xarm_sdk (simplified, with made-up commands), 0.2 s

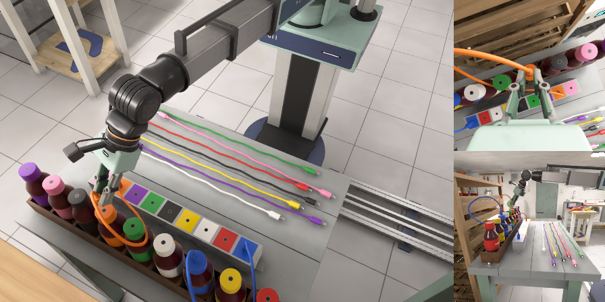R 918 -116 1036, 55 -17 -82, -29 -96 0, 15. Base. Camera 1108 287 1666, -52 -29 -80, -48 88 -1
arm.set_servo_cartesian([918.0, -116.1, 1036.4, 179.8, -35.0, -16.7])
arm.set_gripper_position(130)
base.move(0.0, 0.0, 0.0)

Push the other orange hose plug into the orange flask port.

arm.set_servo_cartesian([921.6, -117.5, 1032.1, 179.9, -35.0, -16.7])
arm.set_gripper_position(0)
base.move(0.0, 0.1, 0.0)
